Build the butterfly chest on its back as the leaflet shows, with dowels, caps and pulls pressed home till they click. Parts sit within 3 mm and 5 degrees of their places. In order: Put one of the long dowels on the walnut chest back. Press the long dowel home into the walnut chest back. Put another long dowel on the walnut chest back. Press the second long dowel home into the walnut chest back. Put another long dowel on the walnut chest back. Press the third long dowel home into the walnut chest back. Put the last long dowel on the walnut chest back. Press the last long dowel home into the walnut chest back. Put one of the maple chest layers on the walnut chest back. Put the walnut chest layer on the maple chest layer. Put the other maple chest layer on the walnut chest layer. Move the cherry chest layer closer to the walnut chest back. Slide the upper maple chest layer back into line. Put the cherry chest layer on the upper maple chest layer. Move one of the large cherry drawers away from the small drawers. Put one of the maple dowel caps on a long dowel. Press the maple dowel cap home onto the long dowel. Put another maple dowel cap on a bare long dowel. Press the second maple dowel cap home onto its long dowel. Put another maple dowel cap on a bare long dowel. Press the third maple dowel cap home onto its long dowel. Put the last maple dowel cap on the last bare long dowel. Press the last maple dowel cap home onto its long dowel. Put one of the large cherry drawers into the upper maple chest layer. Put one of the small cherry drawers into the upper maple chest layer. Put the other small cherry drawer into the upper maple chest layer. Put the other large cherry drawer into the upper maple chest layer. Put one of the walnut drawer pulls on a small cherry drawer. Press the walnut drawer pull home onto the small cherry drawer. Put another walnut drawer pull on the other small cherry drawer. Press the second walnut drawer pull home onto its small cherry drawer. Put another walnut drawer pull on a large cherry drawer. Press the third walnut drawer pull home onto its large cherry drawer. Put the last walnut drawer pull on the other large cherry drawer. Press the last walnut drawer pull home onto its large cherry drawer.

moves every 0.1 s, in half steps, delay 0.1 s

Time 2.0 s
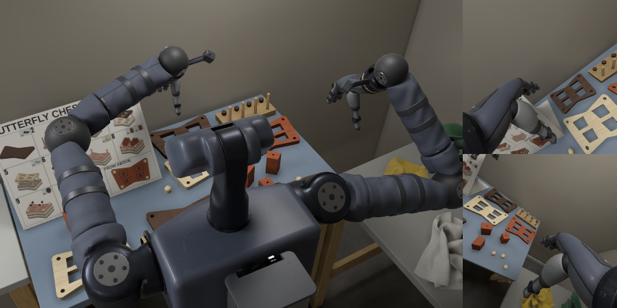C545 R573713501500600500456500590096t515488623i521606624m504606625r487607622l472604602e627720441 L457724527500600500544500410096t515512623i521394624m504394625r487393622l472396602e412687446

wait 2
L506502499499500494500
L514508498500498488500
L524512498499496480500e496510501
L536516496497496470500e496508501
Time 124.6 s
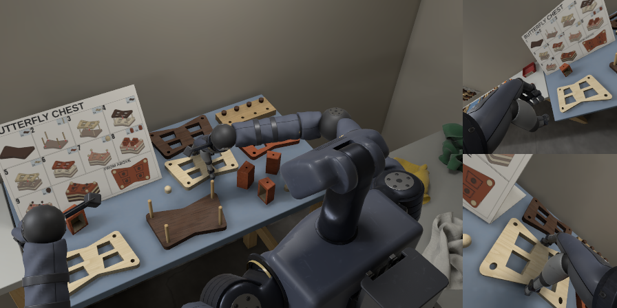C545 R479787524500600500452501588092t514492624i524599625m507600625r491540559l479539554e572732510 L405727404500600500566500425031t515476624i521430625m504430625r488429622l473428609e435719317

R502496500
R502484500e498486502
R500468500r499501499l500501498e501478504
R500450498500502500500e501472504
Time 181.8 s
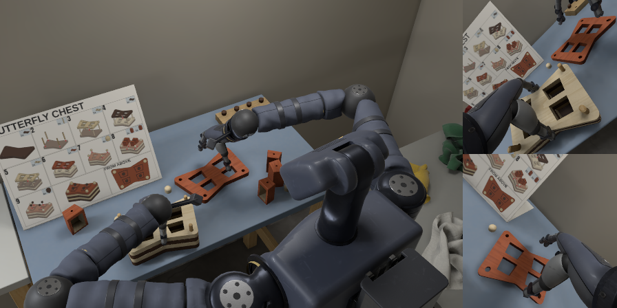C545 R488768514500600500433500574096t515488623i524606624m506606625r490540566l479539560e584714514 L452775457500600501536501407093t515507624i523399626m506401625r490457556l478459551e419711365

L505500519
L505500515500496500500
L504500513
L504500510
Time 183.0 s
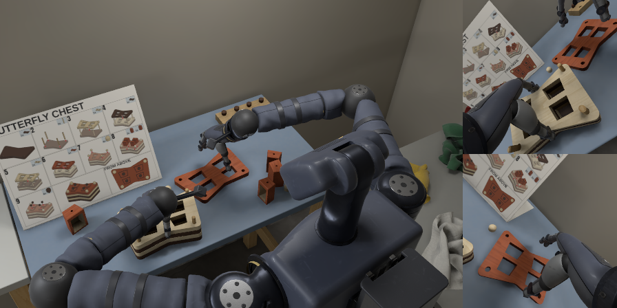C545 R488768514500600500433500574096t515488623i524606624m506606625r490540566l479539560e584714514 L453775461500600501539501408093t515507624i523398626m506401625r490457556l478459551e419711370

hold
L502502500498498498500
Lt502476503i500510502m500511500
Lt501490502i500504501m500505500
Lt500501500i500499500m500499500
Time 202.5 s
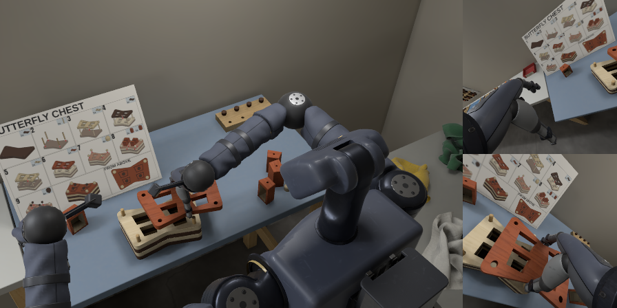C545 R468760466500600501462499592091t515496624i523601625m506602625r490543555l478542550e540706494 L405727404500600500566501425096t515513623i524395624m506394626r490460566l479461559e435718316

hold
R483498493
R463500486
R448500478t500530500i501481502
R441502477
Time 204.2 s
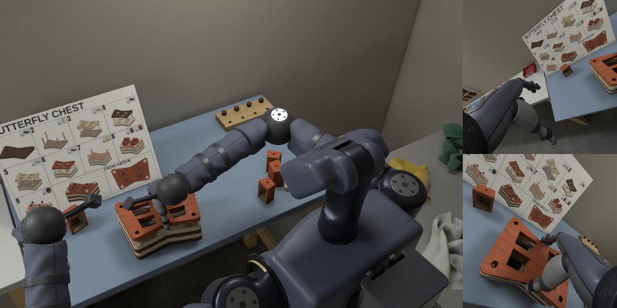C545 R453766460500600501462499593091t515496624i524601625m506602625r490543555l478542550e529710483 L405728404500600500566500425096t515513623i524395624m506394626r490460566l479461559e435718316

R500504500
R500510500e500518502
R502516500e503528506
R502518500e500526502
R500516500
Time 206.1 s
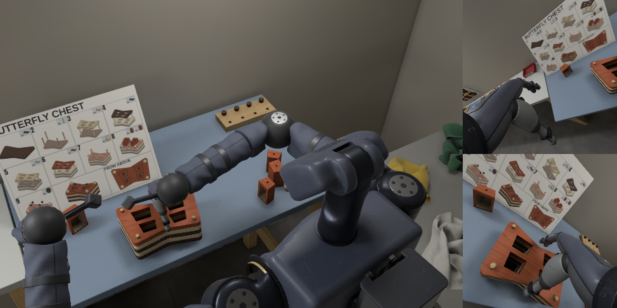C545 R453764460500600500462500592096t515488623i524606624m506606625r490541559l478541553e529712484 L405727404500600500566501425096t515513623i524395624m506394626r490460566l479461559e435719317

hold
Rr500500502l500500502
Rr500500502
Rr500500502
Rr500500502l501500502
Rr500500502
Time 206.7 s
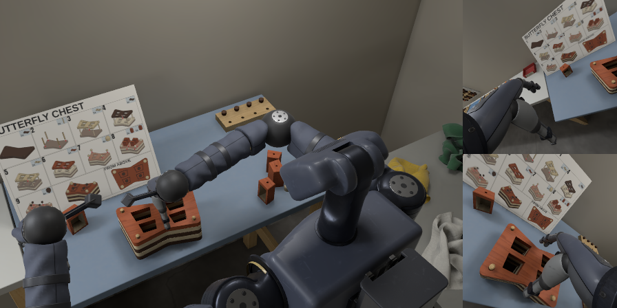C545 R453764461500600500462500592096t515488623i524606624m506606625r490540565l479539559e529712484 L405727404500600500566501425096t515513623i524395624m506394626r490460566l479461559e435719317

hold
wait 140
R513482506500490500500t500513502i500487502m500491501
R529468515500480500500t500517502i500483502m500487501
R550468530500472500500t500515501i500485501m500488500
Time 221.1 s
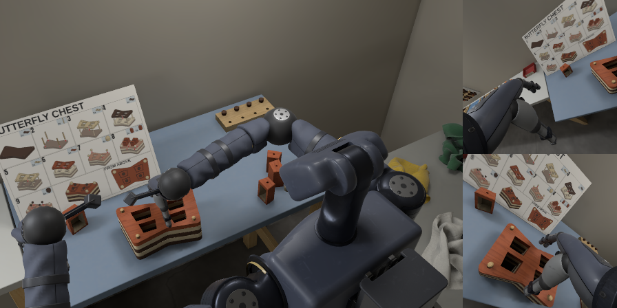C545 R456760462500600500456500590083t515498625i524595626m506598626r490540566l479539559e533710487 L404728404500600501566501425096t515513623i524395624m506394626r490460566l479461559e435719317

R568480541500466500500t500510500i500489500m500489500e581482572
R577488546500462500500t500510500i500490500m500489500
R577494546500460500500t500511500i500490500m500488500
R577498546500460498500t500504500i500496500m500490500
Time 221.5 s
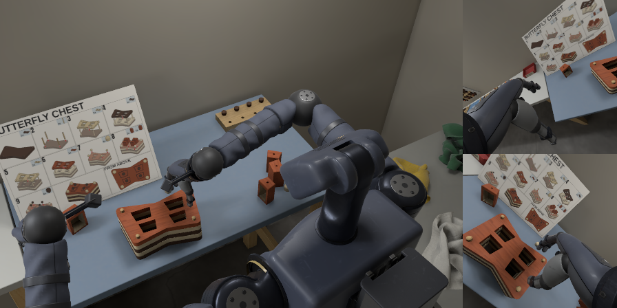C545 R471757471499600501433499574055t515512625i524581626m506584626r490540566l479539559e552709503 L405727404500600500566500425096t515513623i524395624m506394626r490460566l479461559e435718316

R577500546500462498500t500503500i500496500m500495500
R577500546498462500500t500502500m500497500
R579502546498462500500t500499500i500499500e625508534
R579502546500462498500t500506499i500496499m500495499r500500499
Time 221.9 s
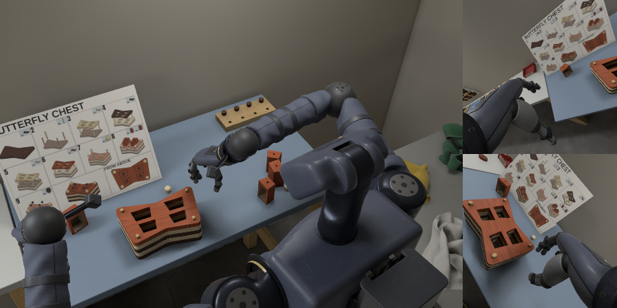C545 R488757481499600500415500552048t515515625i524577626m506578626r490540566l479539559e578711512 L405727404500600501566500425096t515513623i524395624m506394626r490460566l479461559e435718316

R577500546500462498500t500502500i500500499m500499500r500499500
R577502546500460500500i500501500r500500501
R577502546500460500500t500499500m500502500r500500501
R577502546500462500500
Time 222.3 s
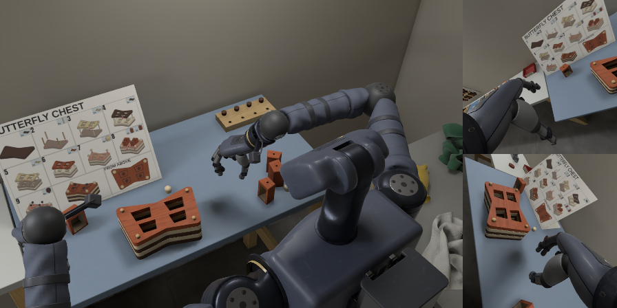C545 R504758491500600500403500525045t515517625i524577625m506577625r490540566l479539560e604714513 L405727404500600501566500425096t515513623i524395624m506394626r490460566l479461559e435718316

R577502546500462500500
R577504546500460500500
R575506546500460500500e581506472 Le500500502
R575512546502460498500e568508472
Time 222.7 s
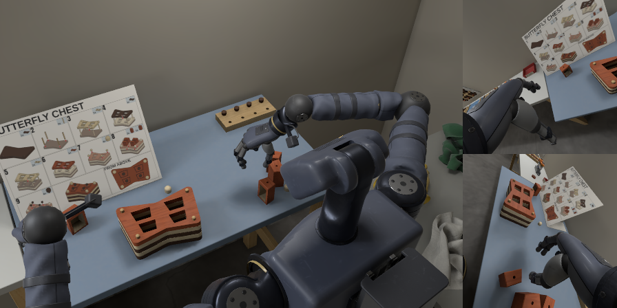C545 R521759501499600500400499497046t515517624i524578625m506577625r490540566l479539560e624716508 L405727404500600501566501425096t515513623i524395624m506394626r490460566l479461559e435718316

R572518545502462498500e557512474
R557528535500466500500e539510481
R538530524500474500500e520508489
R520522511500484500500
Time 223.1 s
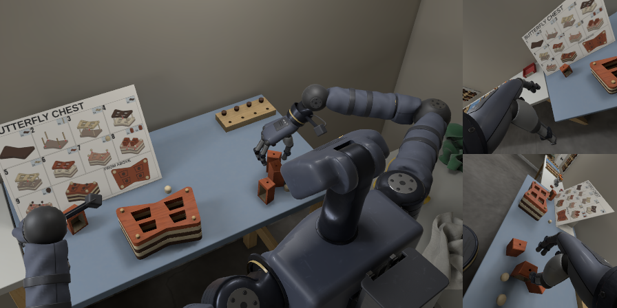C545 R533764508499600500404499473046t515517624i524578625m506577625r490540566l479539560e634719503 L405727404500600500566501425096t515513623i524395624m506394626r490460566l479461559e435718316

hold
hold
hold
hold
hold
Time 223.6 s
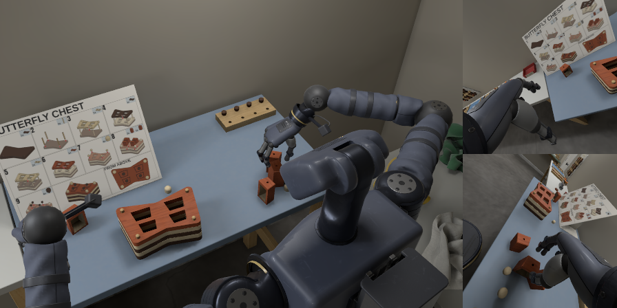C545 R534765509499600500405499470046t515517624i524578625m506577625r490540566l479539560e634719503 L405727404500600500566501425096t515513623i524395624m506394626r490460566l479461559e435718317

hold
R501518504500500498500
R501536506
R501538504
R500530502
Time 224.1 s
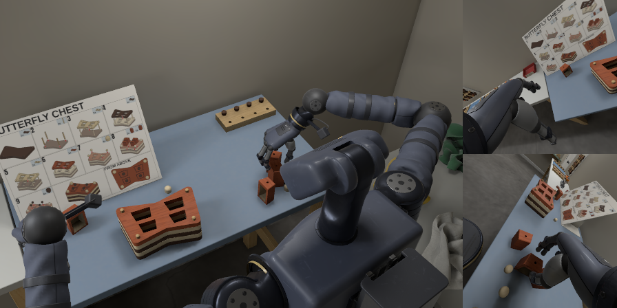C545 R534770509500600500405500470046t515517624i524578625m506577625r490540566l479539560e633721503 L405727404500600500566501425096t515513623i524395624m506394626r490460566l479461559e435718317

R500518500
hold
hold
hold
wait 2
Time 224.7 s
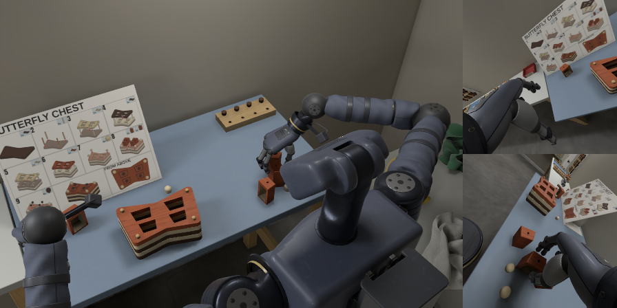C545 R534773509500600500405500470046t515517624i524578625m506577625r490540566l479539560e633721503 L405727404500600500566501425096t515513623i524395624m506394626r490460566l479461559e435718317

hold
Rt500505500i500495500m500495500
hold
Rt500505500i500495500m500495500
Rt500504500i500495500m500495500
Rt500504500i500495500m500495500
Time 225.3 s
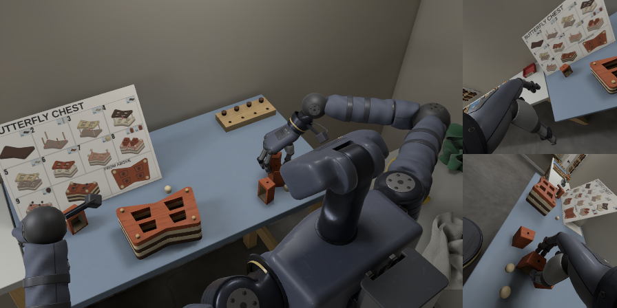C545 R534773509500600500405500470035t515521624i524572625m506572625r490540566l479539560e633721503 L405727404500600500566501425096t515513623i524395624m506394626r490460566l479461559e435718317

Rt500504500i500495500m500495500
Rt500501500i500499500m500499500
Rt500506499i499498499m500498499r500500499
Rt501511497i499496498m500496498r500500497l500500497
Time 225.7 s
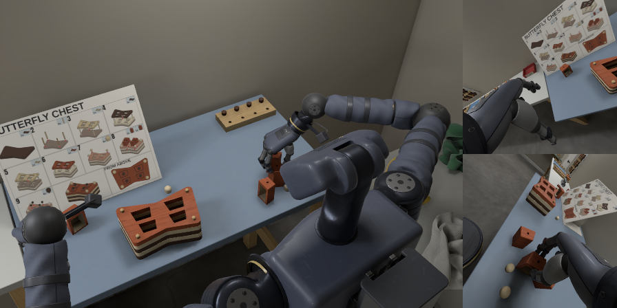C545 R534773509500600500405500470031t515523625i524569626m506569625r490540566l479539560e633721503 L405727404500600500566501425096t515513623i524395624m506394626r490460566l479461559e435718317

Rt501514497i499494499m500494498
Rr500500497
Ri500493499r500500497l501501498
Rr500500497l501501498
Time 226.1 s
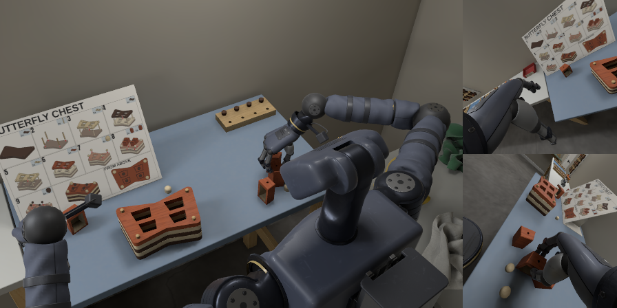C545 R534773509500600500405500470029t515524624i524569626m507569625r490540562l479540556e633721503 L405727404500600500566501425096t515513623i524395624m506394626r490460566l479461559e435718317

Rr500500497l501501498
Ri499493498r500500497l500500498
R500492500
R500480500r500501497l500500498
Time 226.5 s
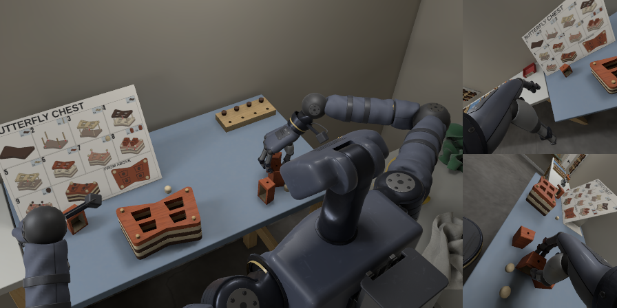C545 R534772509500600500405500470029t515524624i524568625m507569625r490540559l479540554e633721503 L405727404500600500566501425096t515513623i524395624m506394626r490460566l479461559e435718317

R500462500
R500446500
R500430500m499494498r500501499l500501499
R500420500
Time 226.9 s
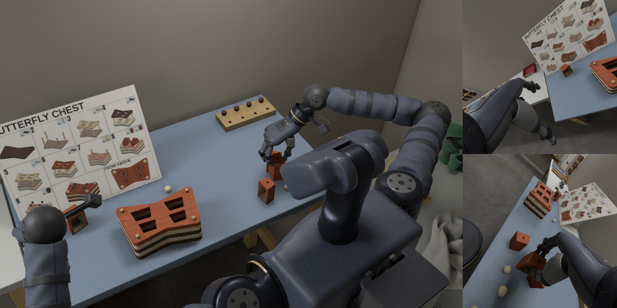C545 R534761509500600500405500470029t515524624i524568625m507569625r490541557l479541552e633719503 L405727404500600500566501425096t515513623i524395624m506394626r490460566l479461559e435718317

R492428501
R478448502500498500500r499501499
R452476506500494500500e453484522
R425500510500492500500
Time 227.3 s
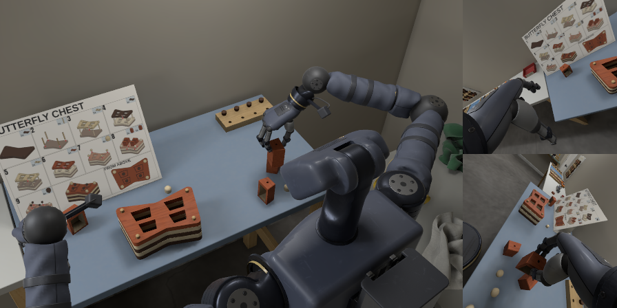C545 R529750510500600500405500468029t515524624i524568625m506569625r490542556l478542551e627715506 L405727404500600501566501425096t515513623i524395624m506394626r490460566l479461559e435719317

R407518513500490500500
R401530512500490500500
R403540512500490500500
R411544511500490500500
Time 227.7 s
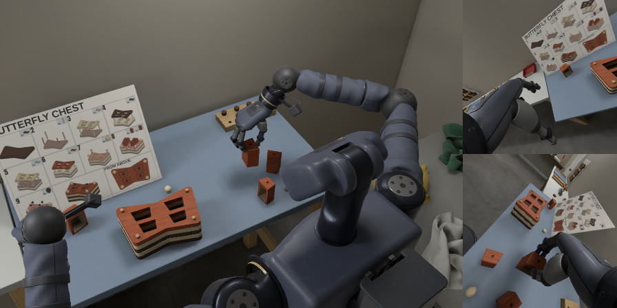C545 R509756513501600499408500461029t515524624i524568625m506569625r490542556l478542551e607717513 L405727404500600500566501425096t515513623i524395624m506394626r490460566l479461559e435719317

R429548510500492502500
R453548508500494502500 L500500500
R476536504500496502500
R494516501
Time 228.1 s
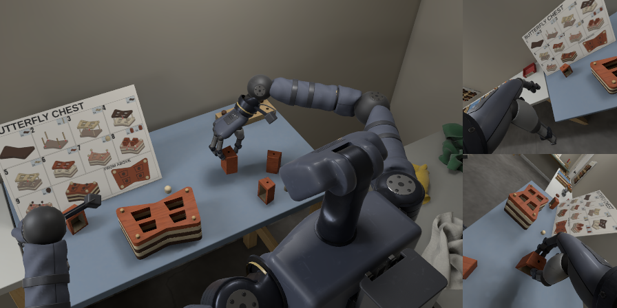C545 R497765514500600499410500456029t515524624i524568625m506569625r490542556l478542551e595722514 L404728404500600500566501425096t515513623i524395624m506394626r490460566l479461559e435719317

R500502500
hold
hold
hold
hold
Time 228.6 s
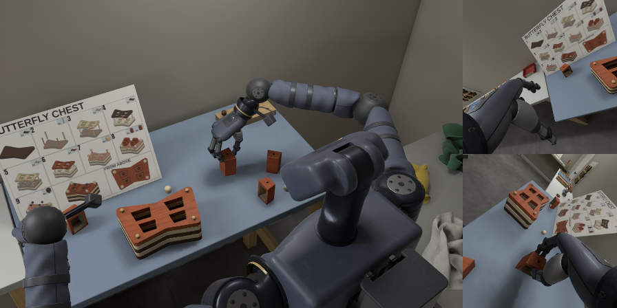C545 R497766514500600499410499457029t515524624i524568625m506569625r490542556l478542551e595722514 L405727404500600500566501425096t515513623i524395624m506394626r490460566l479461559e435719317

hold
R502516500502500498500 Le502490498
R500532500
R500536498
R500528500
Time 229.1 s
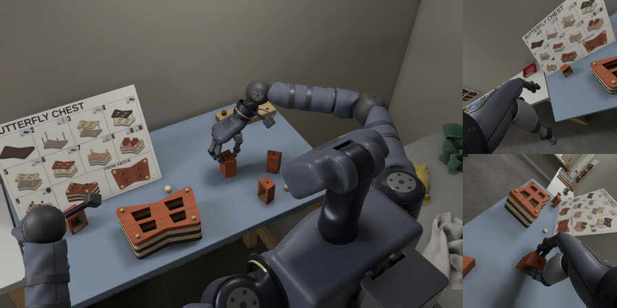C545 R497770514501600500410501457029t515524624i524568625m506569625r490542556l478542551e595723514 L405727404500600500566500425096t515513623i524395624m506394626r490460566l479461559e435718316

R500514500
hold
hold
hold
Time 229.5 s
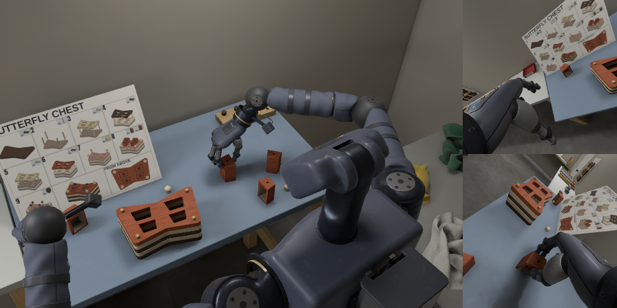C545 R497773514501600500410501457029t515524624i524568625m506569625r490542556l478542551e595724514 L405727404500600500566501425096t515513623i524395624m506394626r490460566l479461559e435718316

hold
Rt500506499i499497499m500497499
R500498500t500501500i500499500m500499500
Rt500499500i500501500m500502500
R500496500t500498500i500503500m500503500
R500488500t500497500i500504500m500504500
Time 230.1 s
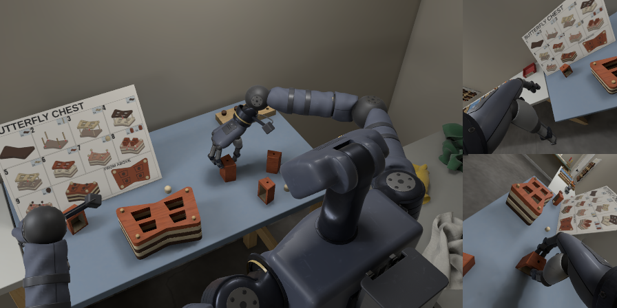C545 R497773514501600500410501457033t515522625i524570625m506570625r490542556l478542551e595724514 L405727404500600500566501425096t515513623i524395624m506394626r490460566l479461559e435718316

R500478500t500497500
R502468500i500502500r500499502l500499502
R502464500500502502500m500501500r501497503l500498504
R500476500i500501500r500499506l500499503
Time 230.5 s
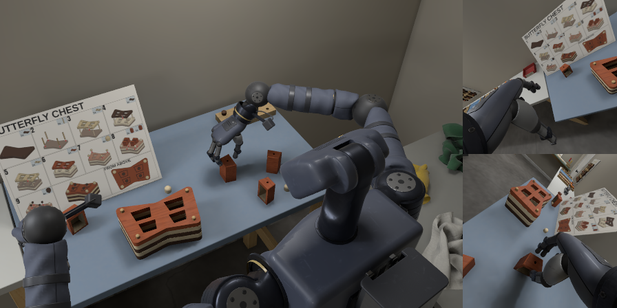C545 R497767514501600500410501457039t515519625i524573625m506573625r490541557l478541552e595722514 L405727404500600500566501425096t515513623i524395624m506394626r490460566l479461559e435718316

Rr500500504l501498503
R500500500r500499503l501498503
R500500500r500500502l501499503
Rr500500502
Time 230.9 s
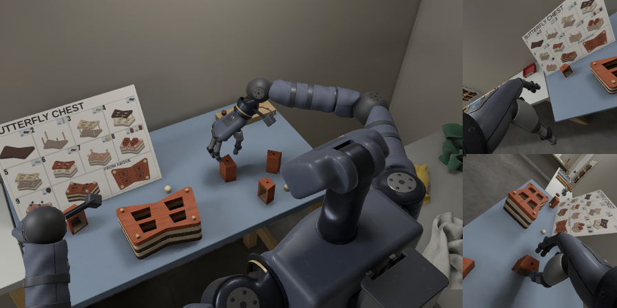C545 R497765514500600500410500457040t515519625i524574625m506574625r490540563l479538557e595721514 L405727404500600500566501425096t515513623i524395624m506394626r490460566l479461559e435718316

Rr500500502
Rr500500502l500500501
Rr500500502l500500501
R498500498t500501500
R478496491t501506499i500498499m500498499
R457494485t500503500i500498500m500498500e462486500
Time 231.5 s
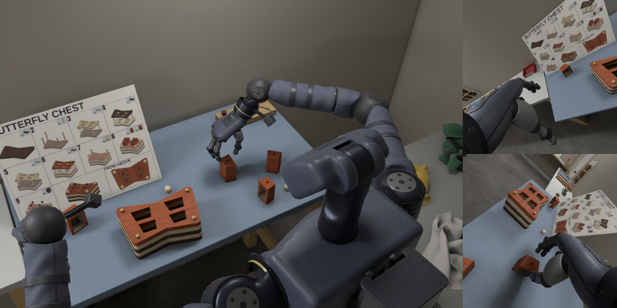C545 R497765514500600500410500457039t515520625i524574625m506574625r490540566l478539559e593721514 L405727404500600500566501425096t515513623i524395624m506394626r490460566l479461559e435718316

R431494475500502500500t500505499m500498500e439484498
R414496470500504500500t500499500e418494493
R403498465500506500500e411498488 Le502496498
R403502463502506500500e408494483
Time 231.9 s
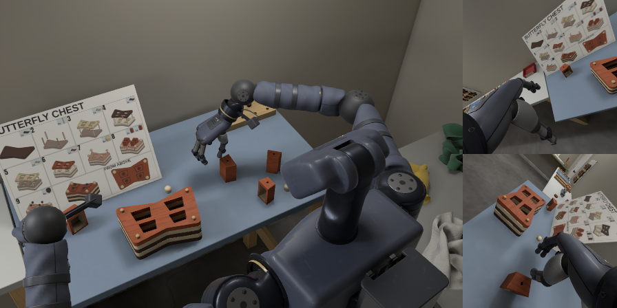C545 R481764509500600500409500459033t515523624i524572625m506572625r490540566l478539559e577719513 L405727404500600500566501425096t515513623i524395624m506394626r490460566l479461559e435717316

R403508463502504500500e407500475 Le497510505
R405516467500504502500e412504470
R418532471500504502500
R435550476500504502500
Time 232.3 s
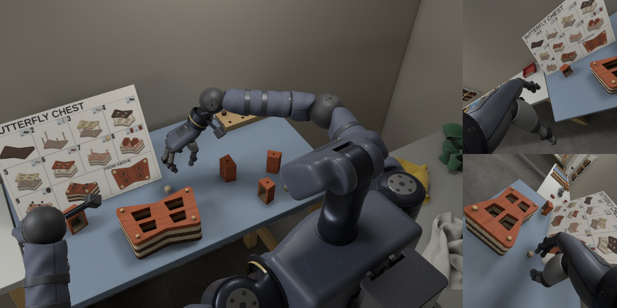C545 R460767501501600500407500462035t515522624i524572625m506572625r490540566l478539559e558720506 L404727404500600500566501425096t515513623i524395624m506394626r490460566l479461559e435718316

R459558485500504502500
R481552495
R496530499
R502510500
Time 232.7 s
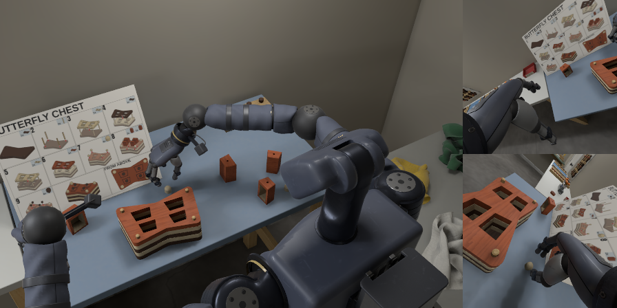C545 R452778498500600500407500464035t515522624i524572625m506572625r490540566l478539559e552726503 L405728404500600500566500425096t515513623i524395624m506394626r490460566l479461559e435718316

hold
hold
hold
hold
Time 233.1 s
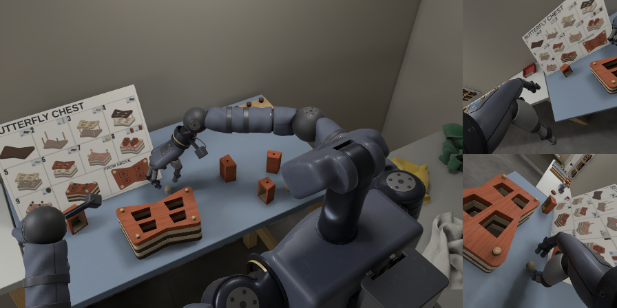C545 R452778498500600500407500464035t515522624i524572625m506572625r490540566l478539559e553726503 L405727404500600500566501425096t515513623i524395624m506394626r490460566l479461559e435718316

hold
R503512504
R503526508500502500500
R503532506
R500530502
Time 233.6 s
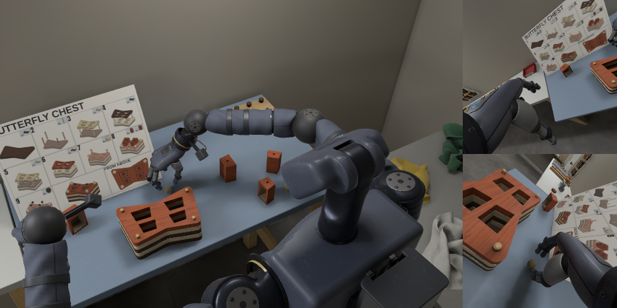C545 R453782499500600500406500465035t515522624i524572625m506572625r490540566l478539559e553728503 L405727404500600500566501425096t515513623i524395624m506394626r490460566l479461559e435718316

R500524500
R500518500
hold
hold
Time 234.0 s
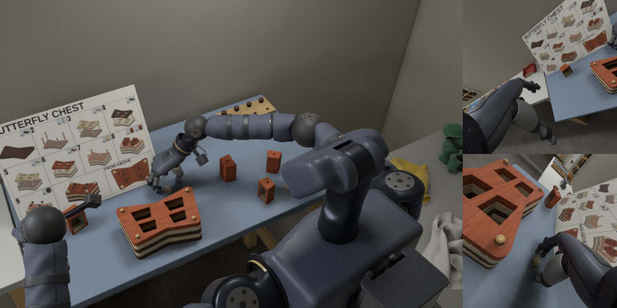C545 R453786499500600500406500465035t515522624i524572625m506572625r490540566l478539559e553731502 L405727404500600500566501425096t515513623i524395624m506394626r490460566l479461559e435718316

R500500500
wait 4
Rt500504500i500495500m500495500
R502498498
Rt500504500i500495500m500495500
Rt500503500i500495500m500495500
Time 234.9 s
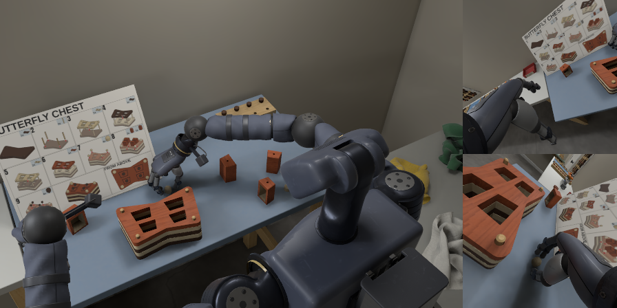C545 R453786499500600500406500465027t515525624i524568625m506567625r490540566l478539559e553730502 L405727404500600500566501425096t515513623i524395624m506394626r490460566l479461559e435718316

Rt500503500i500495500m500495500
Rt500503500i500495500m500495500
Rt500504500i500495500m500495500
Rt500504500i500495500m500495500
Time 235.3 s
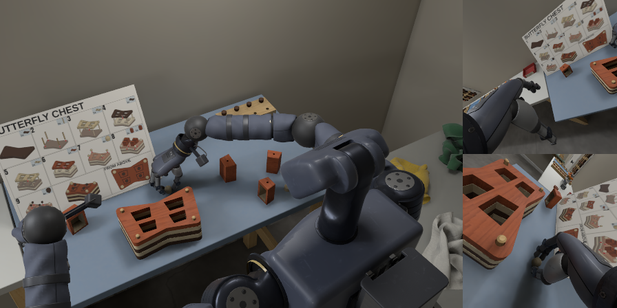C545 R453786499500600500406500465018t515529624i524562625m506561625r490540566l478539559e553730502 L405727404500600500566501425096t515513623i524395624m506394626r490460566l479461559e435718316

Rt500499500i500495500m500498500
Rt500502499i500499499m500499499
Rt500508498i499498499m500498499r500501498l501501499
Rt501511498i499498499m500497499r500500497l501501497
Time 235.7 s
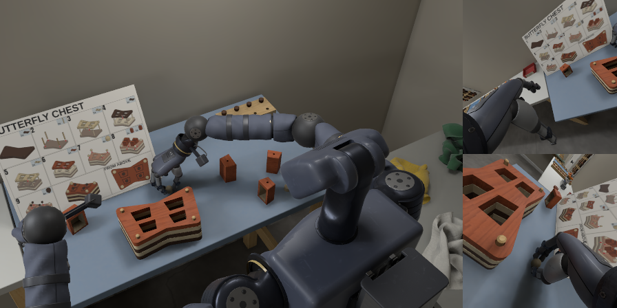C545 R453786499500600500406500465016t515528624i524559625m506559625r490540566l478539559e553730502 L405727404500600500566501425096t515513623i524395624m506394626r490460566l479461559e435718316

Rt501508498m500498499r500500497
Ri499496499m500496499r500500497l500500498
Rm500496498r500500497l500500498
Rr500500497l500500498
